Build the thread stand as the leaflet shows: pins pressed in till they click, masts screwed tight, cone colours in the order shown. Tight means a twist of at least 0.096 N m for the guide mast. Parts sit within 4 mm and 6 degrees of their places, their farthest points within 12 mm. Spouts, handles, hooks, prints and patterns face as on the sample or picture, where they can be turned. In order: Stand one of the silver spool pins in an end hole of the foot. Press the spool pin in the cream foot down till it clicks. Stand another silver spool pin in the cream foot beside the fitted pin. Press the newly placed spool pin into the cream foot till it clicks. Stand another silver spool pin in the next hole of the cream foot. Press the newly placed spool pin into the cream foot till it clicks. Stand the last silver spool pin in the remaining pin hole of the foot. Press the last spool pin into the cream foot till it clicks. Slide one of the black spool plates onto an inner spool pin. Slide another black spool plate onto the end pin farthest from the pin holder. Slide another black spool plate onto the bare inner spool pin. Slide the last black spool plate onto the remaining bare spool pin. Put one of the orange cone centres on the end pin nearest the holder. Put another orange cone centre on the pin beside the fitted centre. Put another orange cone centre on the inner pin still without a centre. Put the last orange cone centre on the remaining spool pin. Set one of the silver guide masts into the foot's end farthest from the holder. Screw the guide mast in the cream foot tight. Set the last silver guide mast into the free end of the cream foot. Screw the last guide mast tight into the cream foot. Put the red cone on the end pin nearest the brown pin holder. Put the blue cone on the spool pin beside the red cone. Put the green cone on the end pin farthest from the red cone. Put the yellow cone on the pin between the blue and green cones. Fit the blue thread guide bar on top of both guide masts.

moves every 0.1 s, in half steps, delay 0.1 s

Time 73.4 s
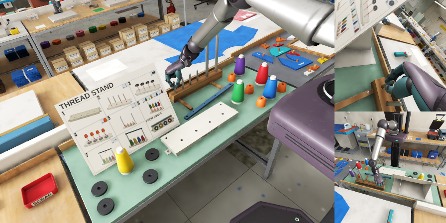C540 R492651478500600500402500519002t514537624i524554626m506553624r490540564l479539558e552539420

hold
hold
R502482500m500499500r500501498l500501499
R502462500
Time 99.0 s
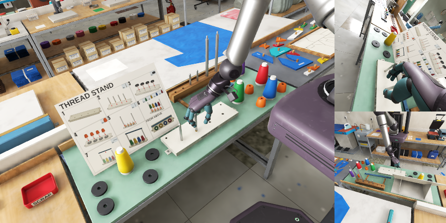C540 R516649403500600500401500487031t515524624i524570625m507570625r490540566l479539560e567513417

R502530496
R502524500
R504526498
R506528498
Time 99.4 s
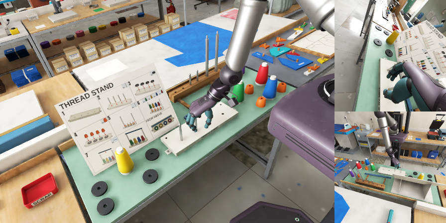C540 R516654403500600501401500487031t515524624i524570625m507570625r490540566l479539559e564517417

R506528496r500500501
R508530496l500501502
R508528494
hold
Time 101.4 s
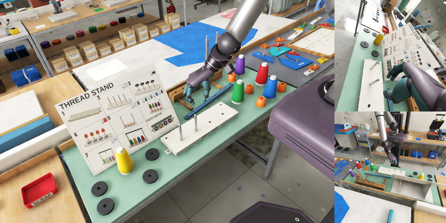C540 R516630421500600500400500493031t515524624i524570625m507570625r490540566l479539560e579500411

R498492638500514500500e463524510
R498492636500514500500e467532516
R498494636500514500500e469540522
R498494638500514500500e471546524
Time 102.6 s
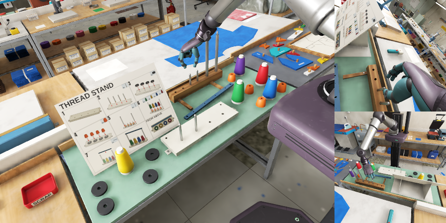C540 R514632490501600499401501516031t515524624i524570625m507570625r490540566l479539560e564527422

R502528504
R502512498
hold
R502498498
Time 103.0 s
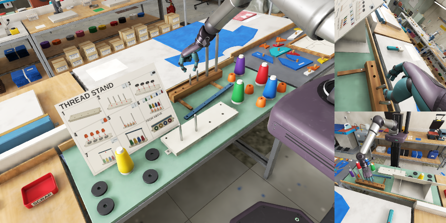C540 R513638492500600500401500517031t515524624i524570625m507570625r490540566l479539560e564533424

hold
hold
R502514498t500501500i500499500
R502530498t500506499i500497499m500498499r500500498l500500498
R502552498500502500500t500503500i500497500m500497500r499500500l500499500e507542514
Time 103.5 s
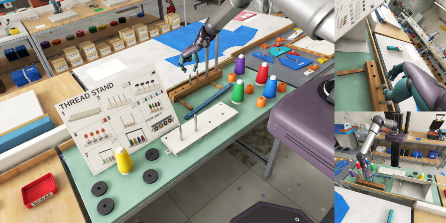C540 R513640492500600500401500517030t515525624i524569625m507570625r490540566l479539560e564533425

R502560498t500503500m500498500r500500499l500500499e505550516
R502556498t500500501m500498501r500500501l500500501
R502542498t500503500i500499500m500499500r500501500l500501500
R500524498t500499500r500500501l500500501
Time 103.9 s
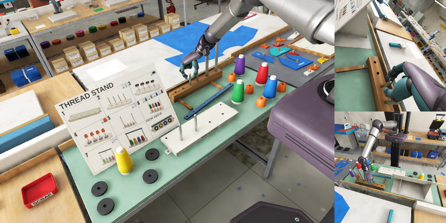C540 R513649492500600500402500518024t515528625i524567625m507567625r490540566l479539559e564540427

hold
hold
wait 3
Rt500505500i500495500m500496500
hold
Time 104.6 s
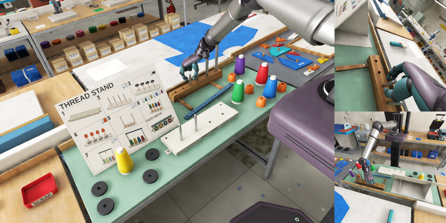C540 R513652492500600500402500518024t515527624i524566625m507566625r490540566l478539560e564543427

Rt500505500i500495500m500496500
Rt500504500i500495500m500496500
Rt500504500i500495500m500496500
Rt500504500i500495500m500495500
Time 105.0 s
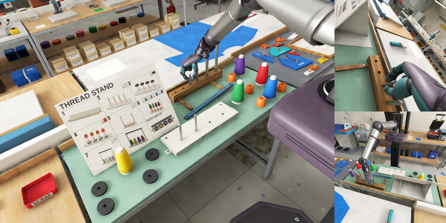C540 R513652492500600500402500518012t515533624i524559625m507561625r490540566l478539560e564543427

Rt500504500i500495500m500495500
Rt500505500i500495500m500495500
Rt500505500i500495500m500495500
Rt500502499i500498499m500499499
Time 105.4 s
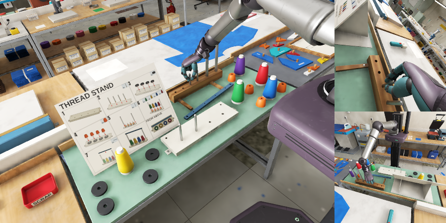C540 R513652492500600500402500518003t515537625i524554626m507555625r490540566l478539560e564543427

Rt501506497i499497498m499498498r500500498l500500498
Rt501508497i499497498m499498498r500500497l501500497
Rm500497499
Rm500497499r500500497l501501497
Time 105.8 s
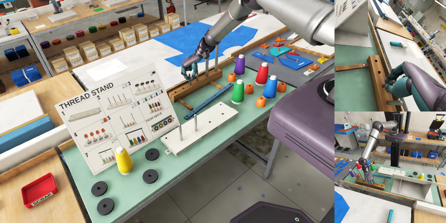C540 R513652492500600500402500518001t515538624i524553625m506555625r490540564l479539558e564543427

Ri499496499r500500497
Rr500500497l500500498
Rr500500497l500500498
hold
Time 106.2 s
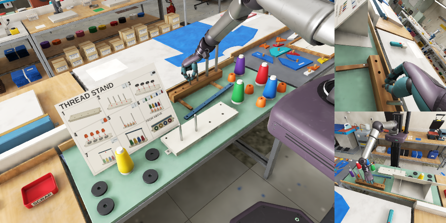C540 R513652492500600500402500518001t515538624i524553625m506555625r490540561l479540555e564543427

R502490498
R502474498r500501498l500501498
R502446498
R502416498
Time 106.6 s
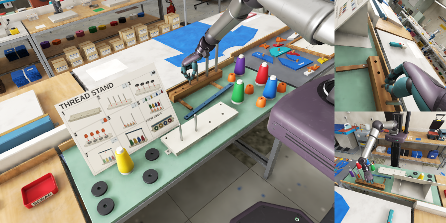C540 R513649492500600500402500518001t515538624i524553625m506555625r490540558l479541553e564542427

R505400484500498500500m500496498r499502499
R512400457e514398469
R518422423500496500500
R526454393500494500500
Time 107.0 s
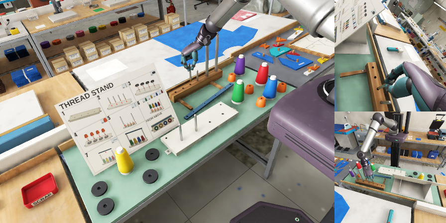C540 R514634488500600500402500517001t515538624i524553625m506555625r490542557l478541552e564529423

R531482376498494500500
R531496370498494500500
R531500370498494500500e542436472
R531500370500492500500e547444477
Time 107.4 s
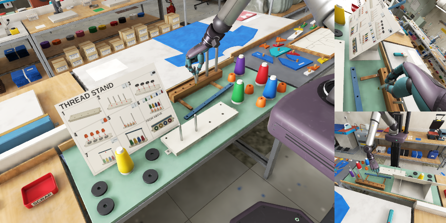C540 R519630468500600500401500514001t515538624i524553625m506555625r490542557l478541552e570512417

R534500368500492500500e551452479
R532498368498492500500e549458481
R532500368498494500500
R531502370498494500500
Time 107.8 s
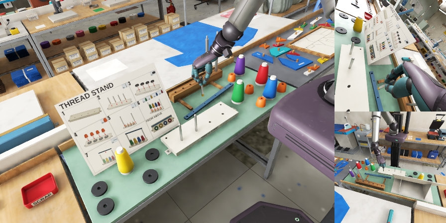C540 R524630445500600500400500510001t515538624i524553625m506555625r490542557l478541552e579502413

R529520383500494500500
R523546407500494500500
R515562439
R508560466
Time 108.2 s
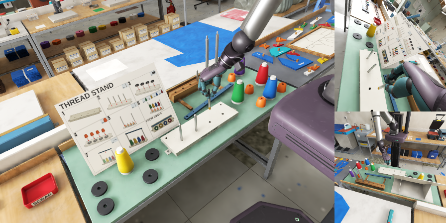C540 R529635426500600500400500507001t515538624i524553625m506555625r490542557l478541552e590501414

R503542486
R502522496
hold
hold
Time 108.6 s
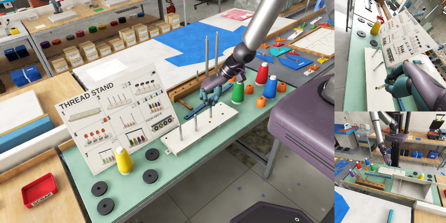C540 R529642423500600500400500506001t515538624i524553625m506555625r490542557l478541552e590509419

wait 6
R500500498
hold
hold
R500498498
hold
hold
R502512498498500504500
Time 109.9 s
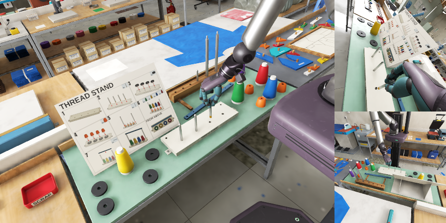C540 R529642423500600500400500506001t515538624i524553625m506555625r490542557l478541552e590509419

R504524498496500508500
R504532498494500508500e518542527
R504528498496500506500
R502520498498500504500
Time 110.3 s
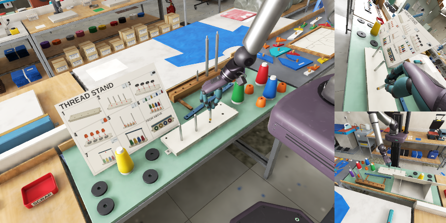C540 R529646423497600497400497506001t515538624i524553625m506555625r490542557l478541552e591513422

R502514498
hold
R500504500
R500500498
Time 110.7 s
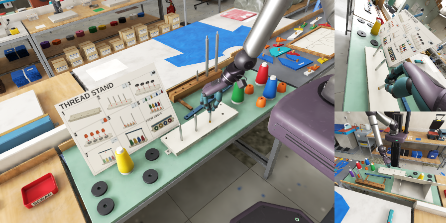C540 R529648423495600497400495506001t515538624i524553625m506555625r490542557l478541552e592516424

hold
hold
R502502498
R502508498
R502512498
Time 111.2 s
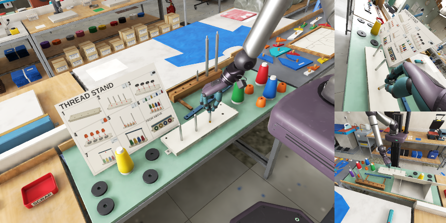C540 R529649423495600497400495506001t515538624i524553625m506555625r490542557l478541552e592517424

R502512498
hold
hold
R500502500t499506498i498496498m500497499
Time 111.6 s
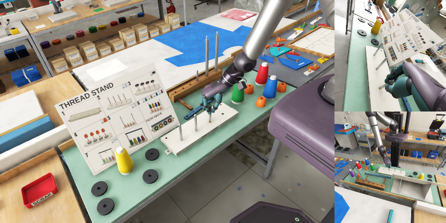C540 R529650423495600497400495506000t515538624i524552625m506555625r490542557l478541552e591518425

hold
hold
Rt500505499i499497499m500498500
Rt500502500i500499500m500499500
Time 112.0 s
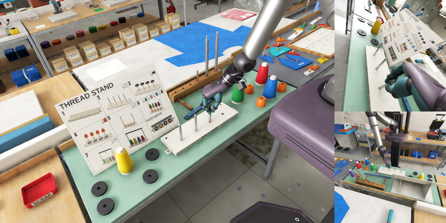C540 R529650423495600497400495506001t515538624i523553625m506555625r490542557l478541552e591518425

Rt500499500i500501500m500501500
Rt500497500i500503500m500503500
Rt500495500i500505500m500505500
R502500498t501486500i502517500m500515500r500499504l500499503
Rt501489500i500516500m500513500
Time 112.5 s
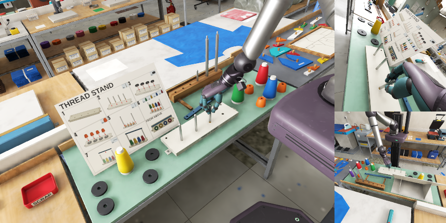C540 R529651423495600497400496506007t514535624i524556625m506558625r490542557l478541552e591518425

Ri500510500m500508500
Rt500498500r500500502l500500502
Rr500500502
Rr500500502l500500502
R500494498502500496500r500500502
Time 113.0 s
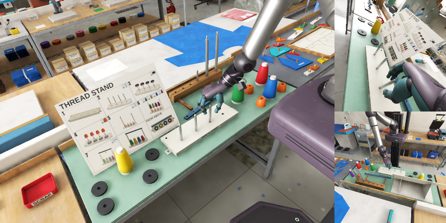C540 R529651423495600497400496506031t515524624i524570625m506570625r490541562l478540556e591518425

R500488496504498494500r500500502l501500502
R500482494504498492500r500500502
R501482490504500492500
Rr500499501l500499501
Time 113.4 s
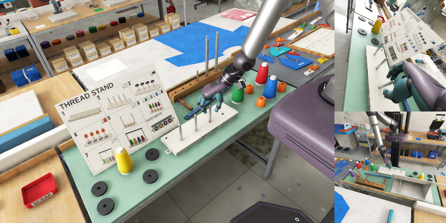C540 R529649423498600499400498505031t515524624i524570625m506570625r490541564l478540558e589516424

R500492494r500499501
R502498498
hold
hold
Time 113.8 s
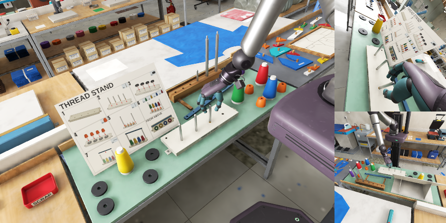C540 R529648422500600500400500506031t515524624i524570625m506570625r490540566l478539559e587513422

R505498486
R508500472
R510502457500498502500
R511508451
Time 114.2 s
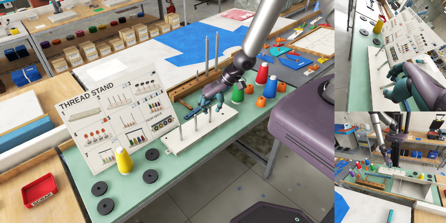C540 R530648420500600500400500506031t515524624i524570625m506570625r490540566l478539559e586513421

R508520462
R505530478502500500500
R502532492
R502528498
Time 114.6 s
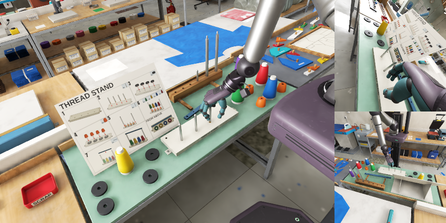C540 R531651414500600500400500505031t515524624i524570625m506570625r490540566l478539559e580514421

R502524498
R504526496l501500501
R504528496
R504528496
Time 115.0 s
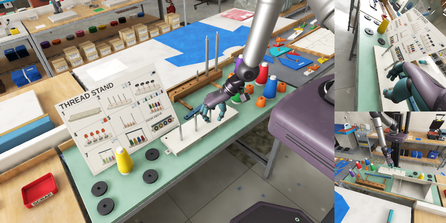C540 R530654414499600502400499505031t515524624i524570625m506570625r490540566l478539558e577517422

R506528494r500500501
R506528494
Rl501501503
hold
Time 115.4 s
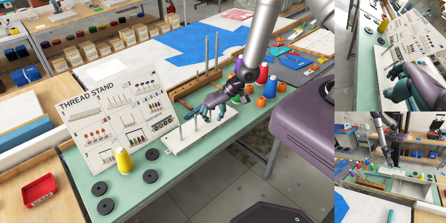C540 R530655415498600505400498505031t515524624i524570625m506570625r490540566l478538558e575518422

Rl501501504
R506524492l501501504
R506512492l501501504
R506500492l501501504
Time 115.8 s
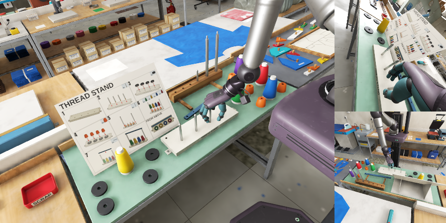C540 R530655415498600505400498505031t515524624i524570625m506570625r490540567l479539558e574518422

R504484492
R504464494l501501502
R502430500494502500500r500500499l501500501
R501404510496504500500l500500499
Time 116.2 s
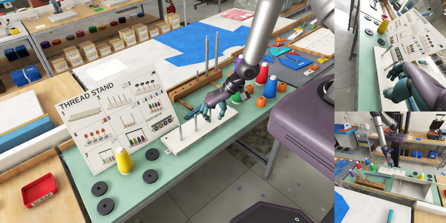C540 R531651414500600501400500505031t515524624i524570625m506570625r490540567l479540562e577515421

R498394536498510500500
R496402564498516500500l500500498
R494426598500524500500e591476487
R493454620500528500500l500499499e552496499
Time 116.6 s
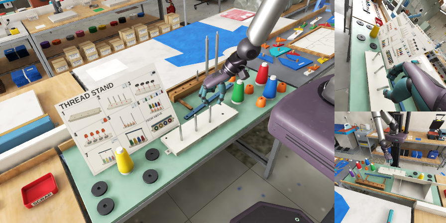C540 R530634421500600500401500511031t515524624i524570625m506570625r490540566l479540560e591502415

R491476632500532500500
R488488634500532500500
R488490634500532500500
R488490634500532500500
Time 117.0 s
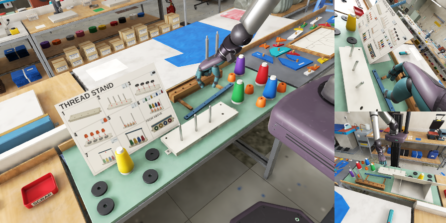C540 R529630444500600500405500530031t515524624i524570625m506570625r490540566l479539560e595502414

R488492634500532500500
R488492634500534500500e431526508
R488492634502534500500e433534510
R490492634502534502500
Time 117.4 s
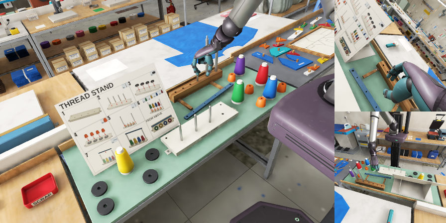C540 R526629467500600499412501548031t515524624i524570625m506570625r490540566l479539560e581504414

R491494632502532500500
R491498630500532500500
R490522610502528500500
R493548586502522500500
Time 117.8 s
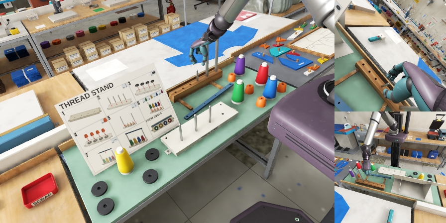C540 R525628491500600499423501564031t515524624i524570625m506570625r490540566l479539560e568512416

R497560550
R501552522e501552526
R502532504
hold
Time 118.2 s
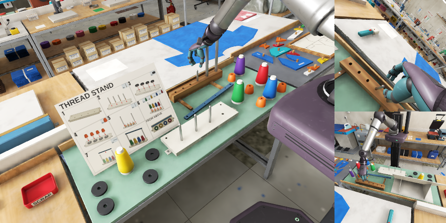C540 R524637500500600500428500569031t515524624i524570625m506570625r490540566l479539560e562524420

R502502498500502502500
hold
hold
hold
